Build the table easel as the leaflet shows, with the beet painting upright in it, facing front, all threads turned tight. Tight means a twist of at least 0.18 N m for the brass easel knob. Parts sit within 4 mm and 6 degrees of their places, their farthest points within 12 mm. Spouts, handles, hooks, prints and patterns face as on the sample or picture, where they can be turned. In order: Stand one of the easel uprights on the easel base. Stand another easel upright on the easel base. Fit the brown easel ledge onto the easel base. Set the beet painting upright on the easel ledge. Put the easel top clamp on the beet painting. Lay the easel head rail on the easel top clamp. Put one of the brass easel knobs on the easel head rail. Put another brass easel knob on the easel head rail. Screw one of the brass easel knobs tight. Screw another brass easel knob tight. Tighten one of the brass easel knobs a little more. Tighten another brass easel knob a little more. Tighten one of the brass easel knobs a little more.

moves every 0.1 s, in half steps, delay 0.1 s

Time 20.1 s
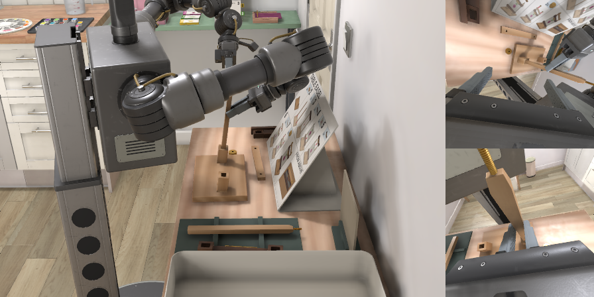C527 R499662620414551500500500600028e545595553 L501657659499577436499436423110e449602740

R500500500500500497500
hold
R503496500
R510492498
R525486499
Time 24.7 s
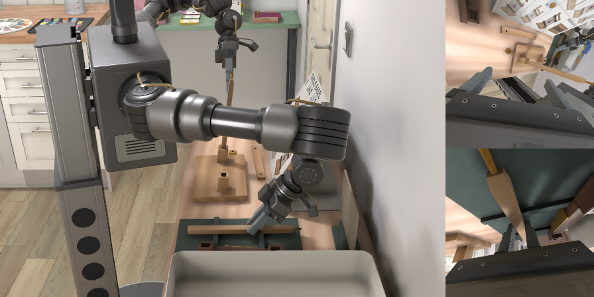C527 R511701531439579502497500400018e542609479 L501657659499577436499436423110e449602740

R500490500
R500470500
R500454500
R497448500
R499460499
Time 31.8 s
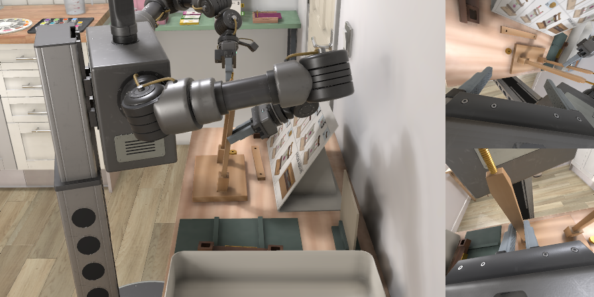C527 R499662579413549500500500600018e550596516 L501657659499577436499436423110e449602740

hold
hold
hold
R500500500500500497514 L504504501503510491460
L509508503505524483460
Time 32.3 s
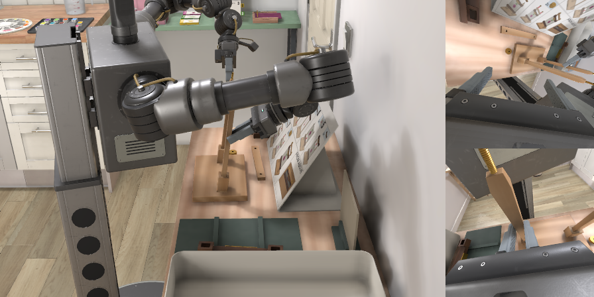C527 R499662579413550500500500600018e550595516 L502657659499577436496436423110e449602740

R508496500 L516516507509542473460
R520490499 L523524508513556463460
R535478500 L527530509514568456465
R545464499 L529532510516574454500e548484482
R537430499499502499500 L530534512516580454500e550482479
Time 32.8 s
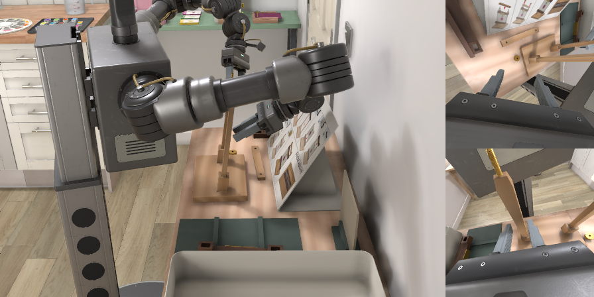C527 R506657579414551500500500600032e549590516 L508664662495584447438456436058e460600736

R518398498499504499528 L533534512516580457500e552482474
R496376499 L533536512516580460500
R477366501500502500500 L534536513516582460500
R462370503 L536538515516584463500
R455382501500498503500 L539540517516584466500
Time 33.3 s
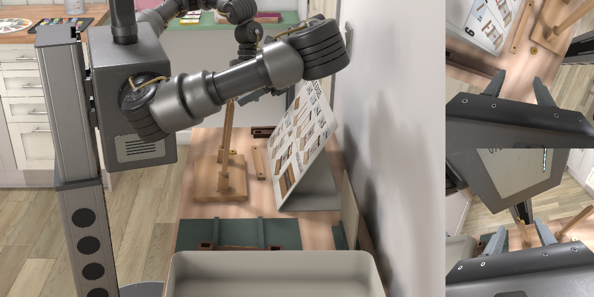C527 R504626579415552502503501600060e543578508 L517673665494593463400492497058e473597729

R465410500500496503500 L542542517515586470500e550492467
R479440499 L542540517515586473500e548488463
R490470499500498503500 L543538516516586474500e548488460
L543536516518586475500
L546536513516586480500
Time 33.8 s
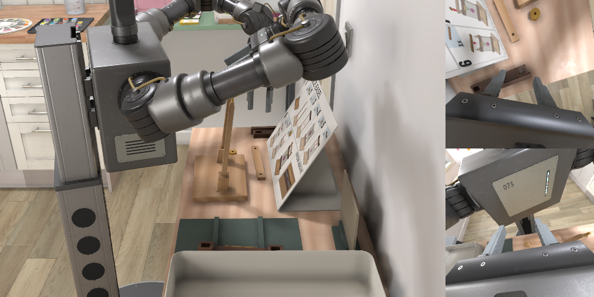C527 R499612579414551500500501600060e542577506 L528684669495598481428510569058e486595719

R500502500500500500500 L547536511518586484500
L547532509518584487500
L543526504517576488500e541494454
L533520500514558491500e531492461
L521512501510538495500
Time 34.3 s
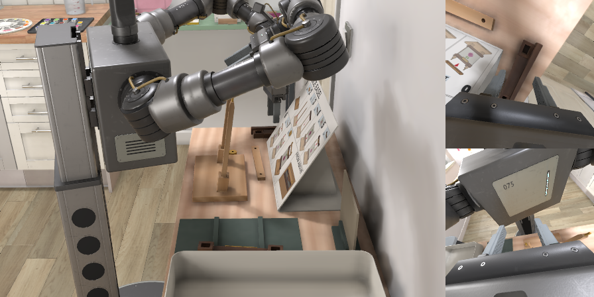C527 R499612579414551500500501600060e542577506 L539692671499600498491502600058e498594707

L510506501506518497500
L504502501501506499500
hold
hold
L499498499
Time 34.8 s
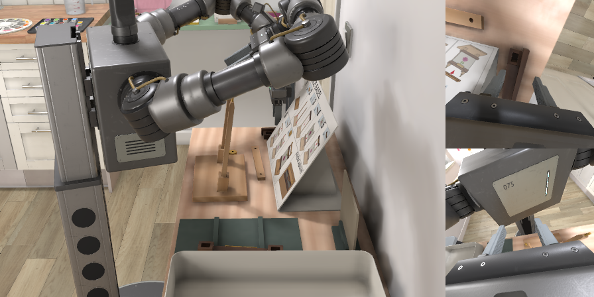C527 R499612579414551500500501600060e542577506 L541693671500600500500500600058e499594705

hold
L500498500500498500500
L503498508499486501500
L506498517499468501500
L511498529499442504500
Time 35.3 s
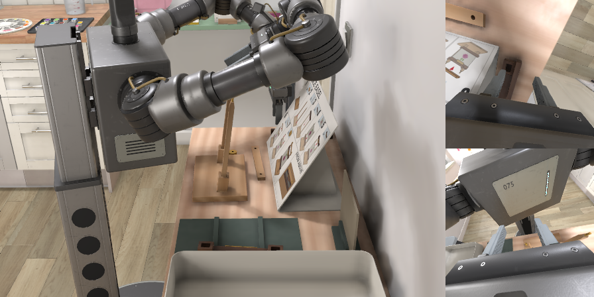C527 R499612579414551500500501600060e542577506 L541692673499600500488500599058e498595706

L518496539499422507500
L524498542499410507500
L527498539499404507500
L529500533502400507500e511516491
L532502527503400508500
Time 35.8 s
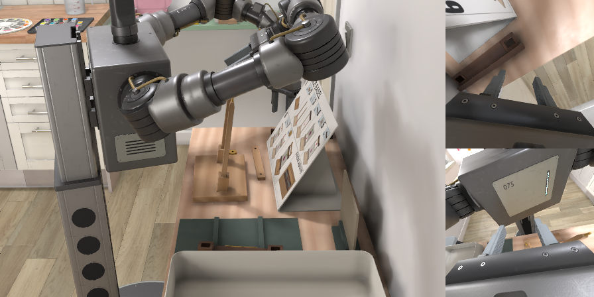C527 R499612579414551500500501600060e542577506 L548692683494600496419498558058e499600707

L536504517506402508500e525512471
L538504509506402508500e529510464
L542504499509402505500e530512460
L544504489509400505500e531514455
L542504479509400503500e529518458
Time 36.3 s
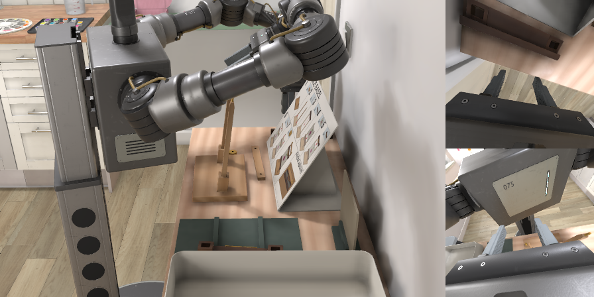C527 R499612579414551500500501600060e542577506 L558693684492600495405491471058e506603698

L542502471510400501500e526512458
L537502461510402498500e523506458
L534500452508402497500e520506461
L527496448508404494500e515504470
L521496451508412494500e512498473
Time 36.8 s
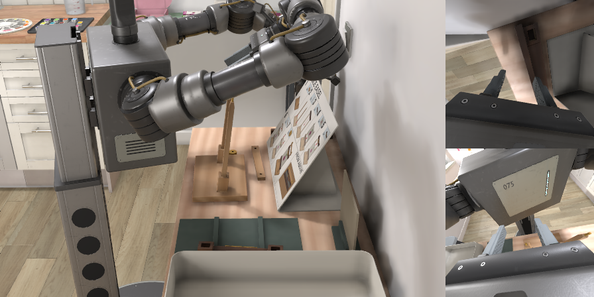C527 R499612579414551500500501600060e542577506 L568693674497600498465497407058e512606687

L514496461505434494500e509500479
L509498473504456496500e505496486
L502500486501478499500
hold
hold
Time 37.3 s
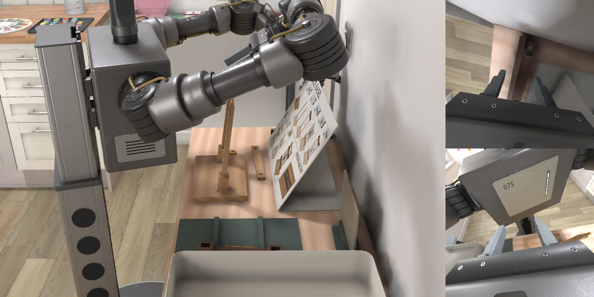C527 R499612579414551500500501600060e542577506 L570692667500600501500501400058e514605684

hold
L496508499
L494520495
L494534495
L494542495
L494542497
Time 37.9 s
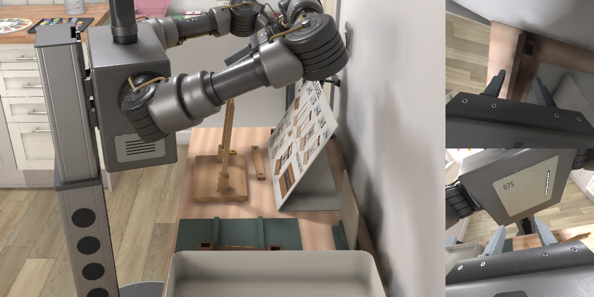C527 R499612579414551500500501600060e542577506 L569698666500600501500501400058e514609684

L497536500
L500528500
L501518499
L500508500
hold
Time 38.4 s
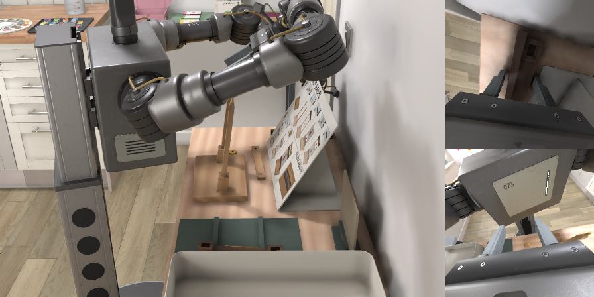C527 R499612579414551500500501600060e542577506 L568705666500600500500500400058e514614684

hold
L500500500500500500460
L500500500500500500460
L500500500500500500460
L500500500500500500460
L500500500500500500490
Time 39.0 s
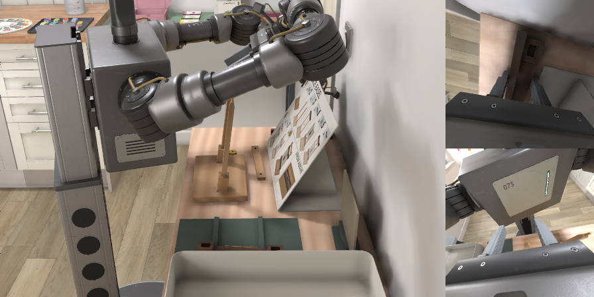C527 R499612579414551500500501600060e542577506 L568705666500600500500500400043e514614684

L500500500500500500490
L500498500500500500490
L500488500
L500474500
L511460500
L520454499
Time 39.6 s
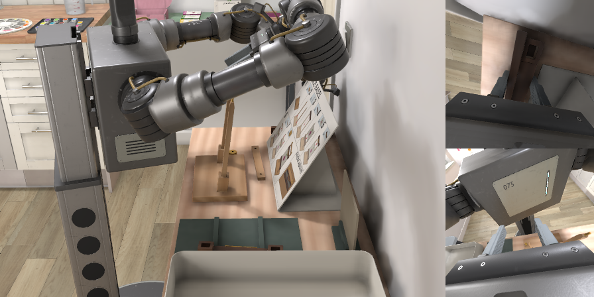C527 R499612579414551500500501600060e542577506 L569701666500600500499500400043e514611683

L523460499
L520474499
L514486500
hold
hold
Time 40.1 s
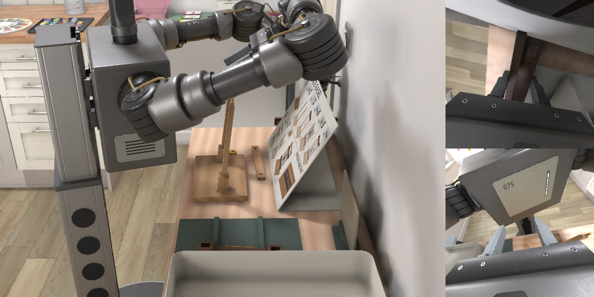C527 R499612579414551500500501600060e542577506 L571696666497600500500500400043e516609678

R504500482 L509484514501510493500
R510500460 L501474531501524496500
R518500434 L487462548501542499500e481454537
R520500417 L472456562503560503500
R516498427 L456456561502572507500
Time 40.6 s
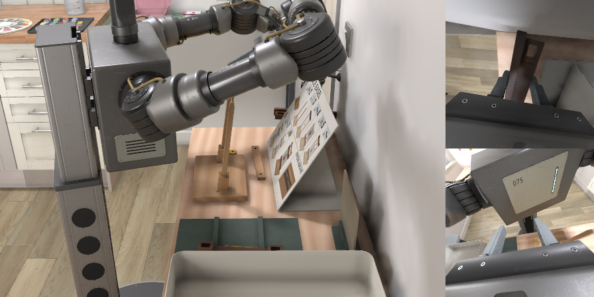C527 R502612567414551500501500600060e537572495 L569689675497600502470501404043e513601685

R510498449 L449456554499578510500
R505498474 L447456541499578510500
L446458528499578510500
L447458513496578510500e468442522
L446456502495580511500e468440514
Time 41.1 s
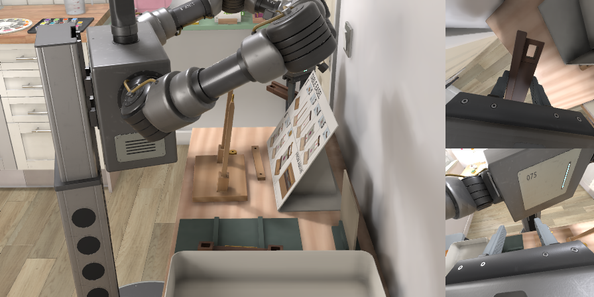C527 R504612560414551500500501600060e533567491 L555678685492600505415495448043e504587694

L446452490495578509500e469442509
L447450483493578507500e466440507
L448444476492578509500
L451440470492578509500
L455438463492578509500e470454499
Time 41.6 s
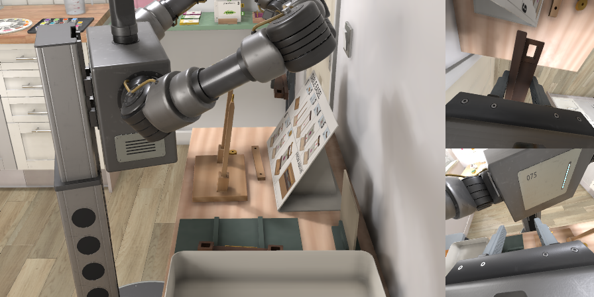C527 R504612560414551500500501600060e533567491 L541664680488599506403487519043e495571696

L456436459492576506500e472458498
L459432456490578507500
L463428452489578506500
L469428449489576506500
L470430447490576505500
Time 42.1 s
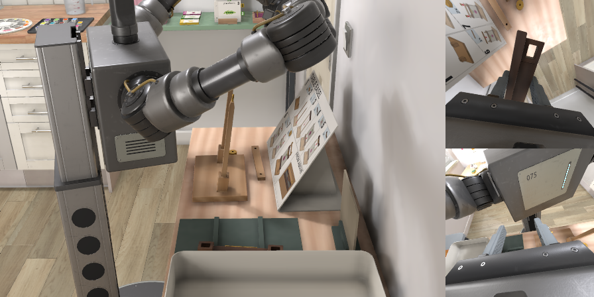C527 R503612560414551500500501600060e533567491 L531646668487599506440487579043e487558693

L474430448490576505500
L479432447487576505500e469448460
L484432447487578505500
L487436447487578505500
L493442446486578503500
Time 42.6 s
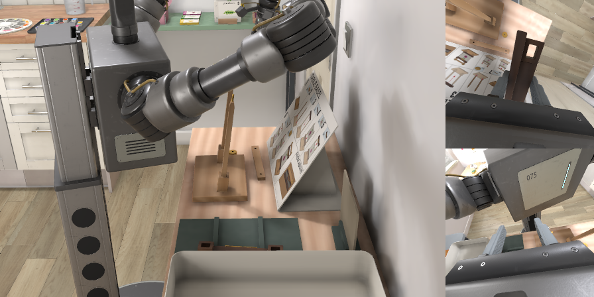C527 R503612560414551500500501600060e533567491 L525629654487599505507496600043e479545682

L498448446486578503500
L504456446486578503500
L507464443484580502500
L511478439484580502500
L512488437486578500500
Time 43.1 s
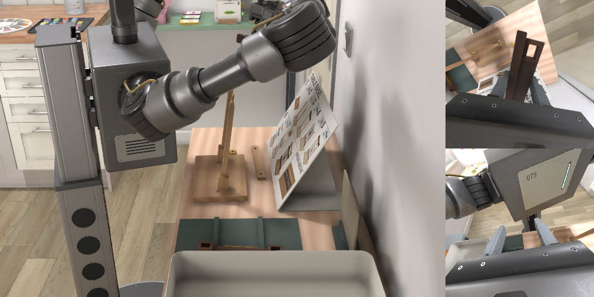C527 R503612560414551500500501600060e533567491 L526618639487599501572509569043e477538670

L515502434484574499500
L517514436484568499500e515504467
L513518449489552500500
L508514466492534500500
L502506483494516500500
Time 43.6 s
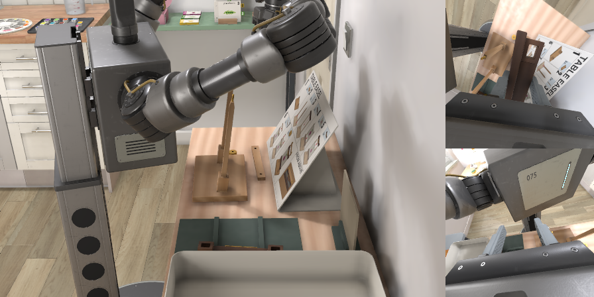C527 R504612559414551500500501600060e532567491 L530621624486599498597514520043e480539661

L501502496
hold
hold
B500500499
B500500492
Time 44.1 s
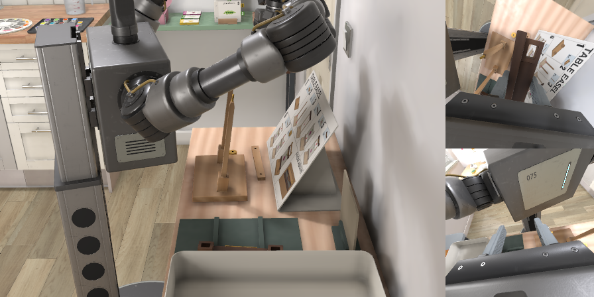C527 R504612560414551500500501600060e532567491 L530621624486599497597514519043e481540661

L499498501 B500500478
L499498499 B500500461
R500500494 L500498494 B500500448
L501498493500502500500 B500500438
R498500496 B500500432
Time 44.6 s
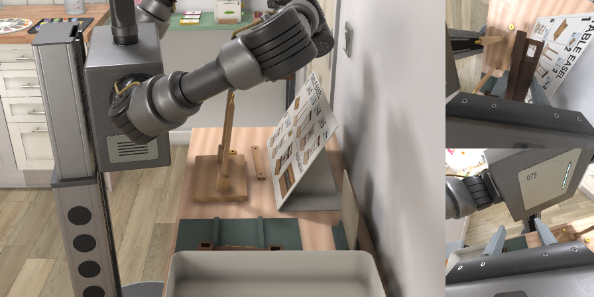C527 R500612550415551511513501599060e522567480 L535621610486599499599514506043e489539655

B500500431
B500500432
B500500437
B500500447
L499500501 B500500460
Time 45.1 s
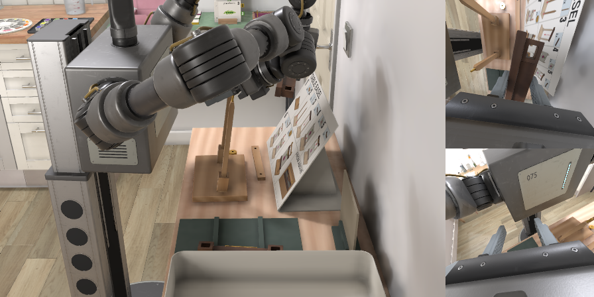C527 R488612530421551534539501592060e488567456 L538621579486599503597514478043e507540632

B500500474
B499500491
R502500504 L502498507 B491500509
R502500504 L500498506 B477499527
L495496506499498499500 B462498544
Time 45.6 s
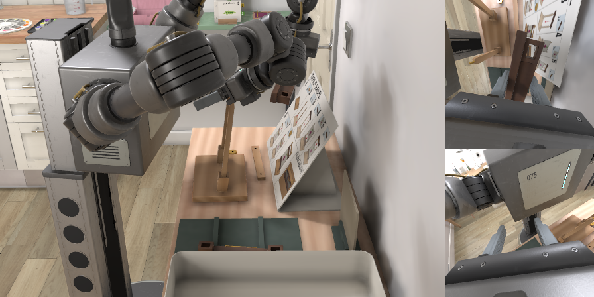C527 R485612530421550535541501591060e482567456 L535622578486599503596515477043e503539633

L487494507 B451498554
B447497556
R494498500 B449498555
B458498546
B472499531
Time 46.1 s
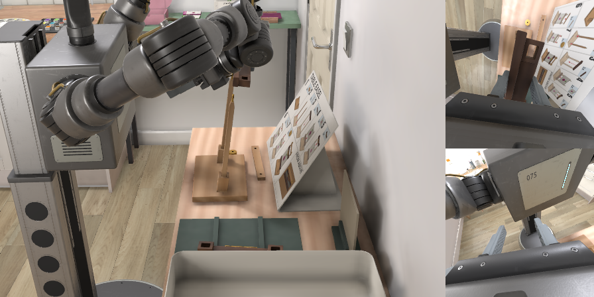C527 R465611547416551518521501598060e480567473 L504621604487599499599513498043e465539651

L508502497501500501500 B488500513
L508502497
hold
hold
hold
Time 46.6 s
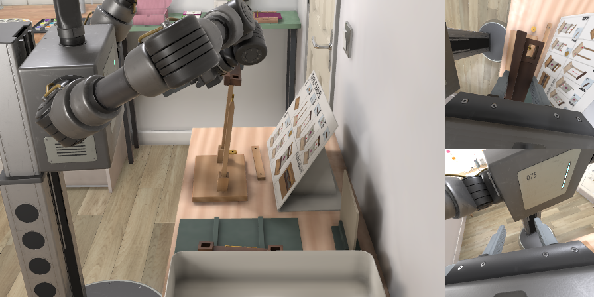C527 R465612548415551516519501598060e480567475 L503621606486599500599514500043e460539652

R493498502
hold
hold
hold
hold
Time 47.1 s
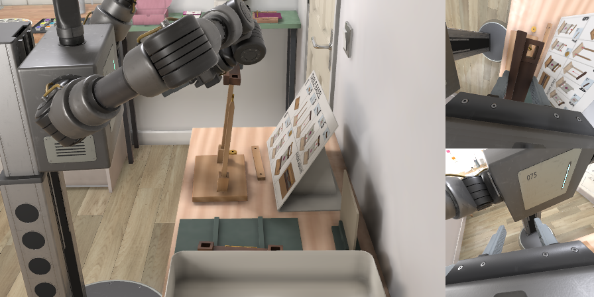C527 R464612548415551516519501598060e480567475 L502621606486599500599514500043e460539652

hold
L500508500
L501518499
L503524497
L503522497500502500500
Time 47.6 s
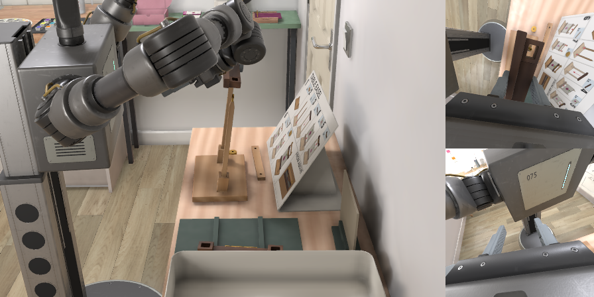C527 R464612548415551516519501598060e480567475 L502624606486599500599514500043e462541652

L501512499
hold
hold
hold
L497504500
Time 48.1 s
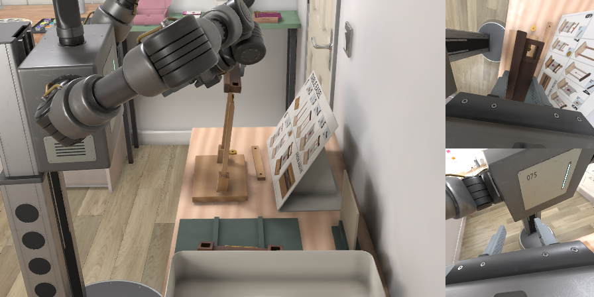C527 R464612548415551516519501598060e480567475 L503626606486599500599514500043e463542652

L496510502
L494520500
L494528500
L494534500
L493538502
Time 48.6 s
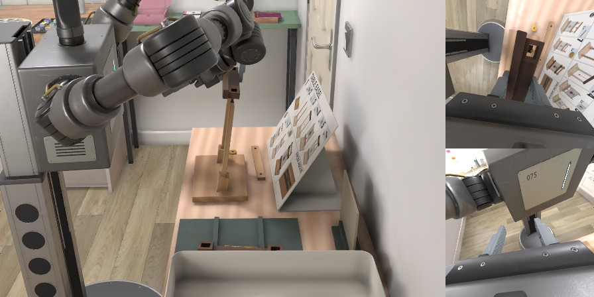C527 R464612548415551516519501598060e480567475 L501632606486599500599514500043e466544654

L492544500
L492554500
L490574499
L487590499
L486600500
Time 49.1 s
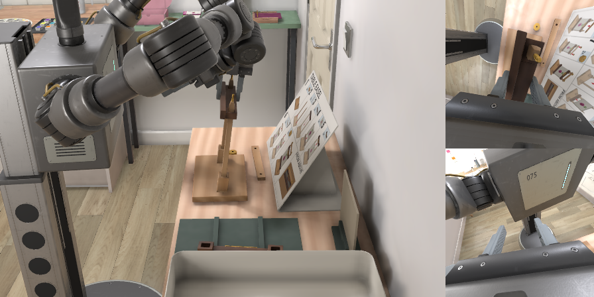C527 R464612548415551516519501598060e480567475 L499650606486599500599514500043e475552655

L486602500e544552494
L484602499e544556489
L484602499e544562489
L487598499e541564489
L489588500
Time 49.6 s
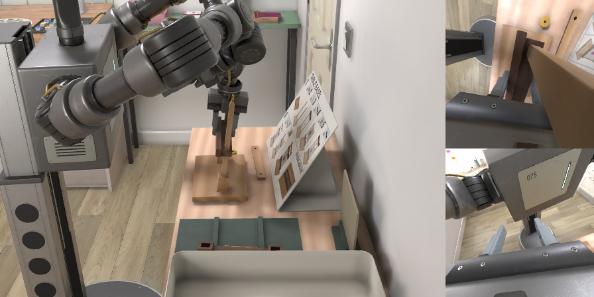C527 R464612548415551516519501598060e480567475 L495675606486599500599514500043e484565653

L489566500e530556498
L492544500e524548509
L496524502
L497514500
hold
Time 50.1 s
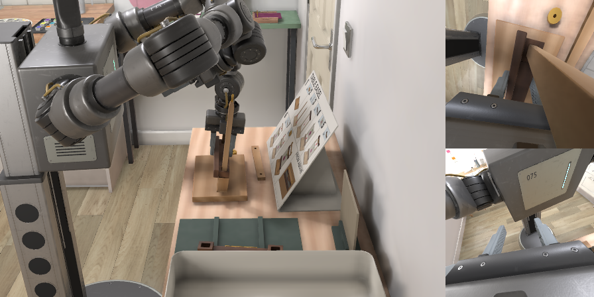C527 R464612548415551516519501598060e480567475 L494689606486599500599514500043e492579652

hold
L500498500
hold
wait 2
R510506498490508499471 L499500499500500500512
R523514497477520498500 L500498500
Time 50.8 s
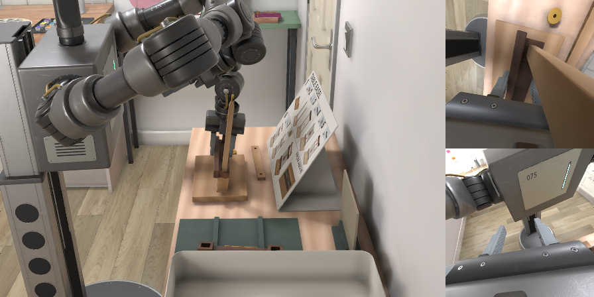C527 R465612548416551516521503598060e480566475 L494689606486599500599514500047e492579653

R542522493462536497500 L500492500
R559532490449548496500 L501484499
R569536488442558495500 L504470498
R573538489438564496500 L503456500
R575538488439566498500 L483450500
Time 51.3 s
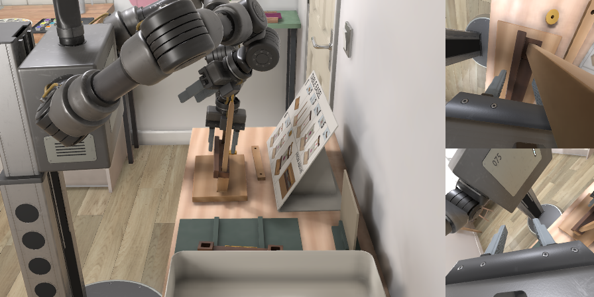C527 R480620545427563526560542568040e479562480 L494683606486599500599514500055e490574654

R577538485439568500500 L459450500
R574536482442570500500 L429460499499500499500
R573536484442572500500 L411470501e479466511
R574536482446574502500e512508508 L411464510499492501500e475462521
R577536482448576503500e510508510 L427450522496480504500e467458546
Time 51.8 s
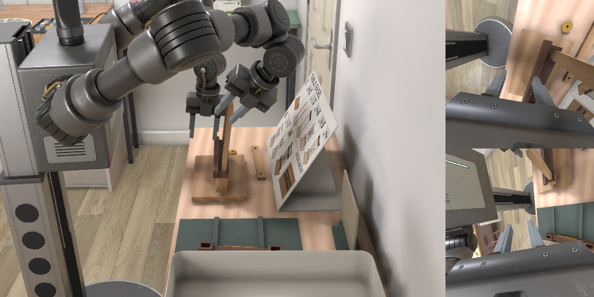C527 R500630540445577531579560491031e482563484 L476672606486599499599514502055e484565658

R577534482451578503500e512506511 L466430545495462509500
R574534482452580504500e514512511 L505416565492448512505
R573534484455580504500e516516512 L532418577490438513500
R574534482456582503500e515514517 L545430581492434514500
R573534478459584503500e517516516 L555452582495432514500
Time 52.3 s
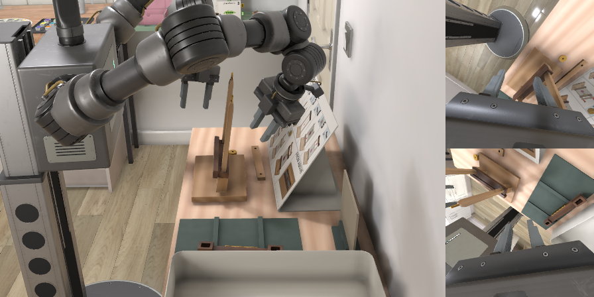C527 R520639535464589529542543420031e486566488 L477652623481597484586524546060e468557689

R573534475462586503500e522520518 L565476586496430516500
R573534475465586502500e519516521 L568504589497430511500
R571534477465586502500 L565526592499430510500e478558578
R570534478469586501500 L558540593500430506500e480572580
R569534477470588499500e522526526 L551548595500430503500e475578579
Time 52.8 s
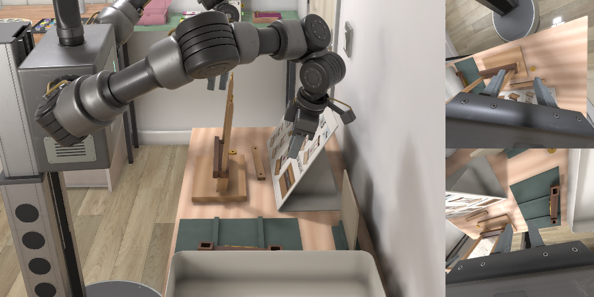C527 R539648528481596520467513407031e492572494 L494654646487594470538533586060e460570712

R569532477473590499500e524524530 L551556586499438501500e478578564
R569530474476590496500 L550562575500450500500
R570532475477590495500 L543552554501466499500
R570534475479590494500e524534545 L531536532500480497500
R567530475483586492500e523534549 L517518514
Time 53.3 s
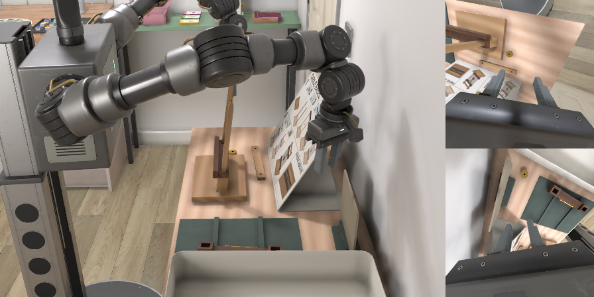C527 R558656522495600508408499461031e499581504 L506667664499594465501535594060e456585723

R560524477484580491500 L504506504501498499500
R546518483488562492500
R532514489493540493500 L499500499500500500500
R517508494497520494500
hold
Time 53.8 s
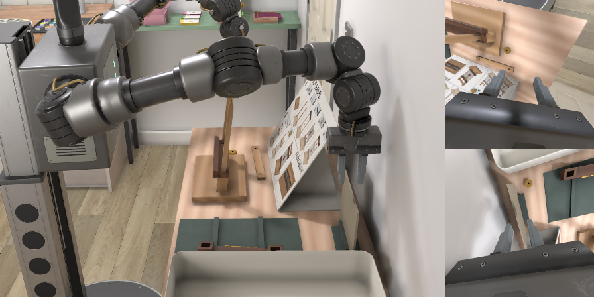C527 R569661518504600500400504509031e503589513 L506668664500594466500534594060e456585723

R499498499500500500500
hold
R500500503
hold
R499506510
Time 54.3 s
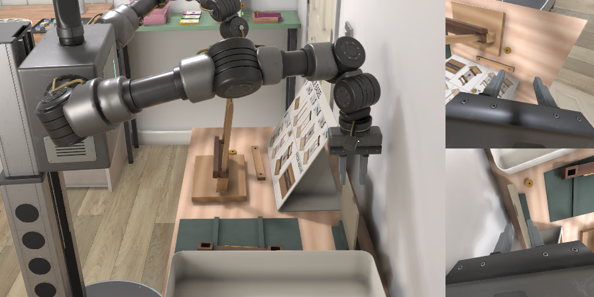C527 R569661518504600500400504509031e503589514 L506668664500594466500534594060e456585723

R499510518500498500500
R500518535500496500500
R501524545500494500500
R501532537 L501500501
R502536521500498500500
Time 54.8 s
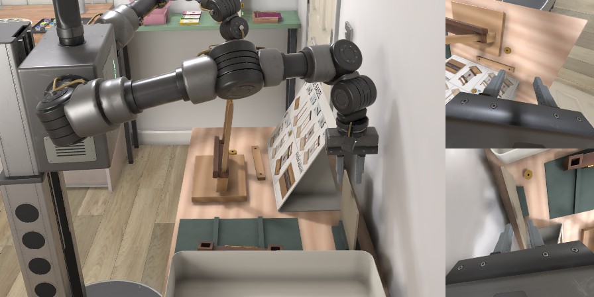C527 R569666526503600499400504506031e504592517 L506668664500594466500534594060e457585723

R500536508
R500532500
R501526499
R501518501
R500508500
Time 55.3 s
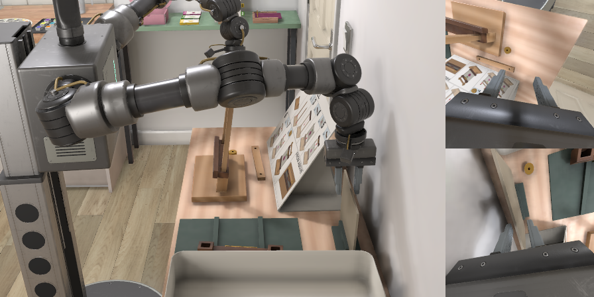C527 R569674527503600500400503506031e505597517 L506668664500594466500534594060e457585723

hold
hold
hold
R500500500500500500469
hold
hold
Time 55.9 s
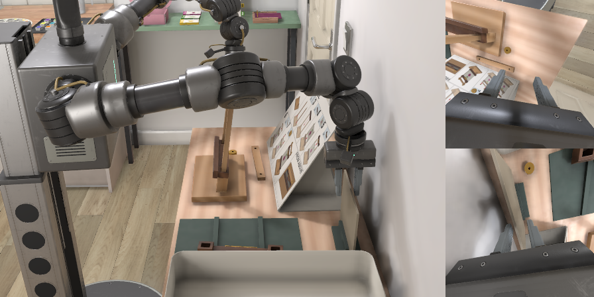C527 R569674527504600500400504506031e505597516 L506668664500594466500534594060e457585723

hold
hold
hold
R500488500e497486497
R500468500
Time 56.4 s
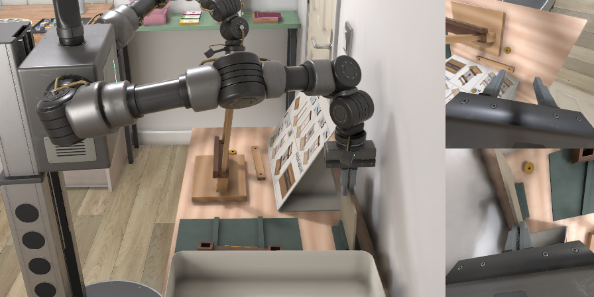C527 R569674527503600500400503506004e505596516 L506668664500594466500534594060e457585723

R499452499
R497448500
R496460502
hold
hold
